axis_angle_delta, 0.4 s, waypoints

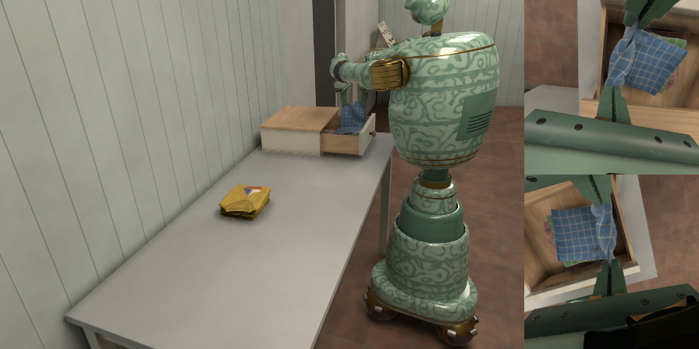R 498 -46 982, 14 8 -99, 53 -85 1, 3. L 587 1 971, -7 -7 -100, -50 86 -2, 2. Base. Camera -992 1268 1558, 81 -39 -43, -47 -88 -9

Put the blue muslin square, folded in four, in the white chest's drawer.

right position: -3.7 6.9 -4.7; rotation: -0.69 -0.43 -0.58 12.6; gripper: 0.0
left position: -3.0 5.0 -4.7; rotation: -0.63 -0.55 -0.55 12.7; gripper: 0.0
base: 0.0 0.0 0.0
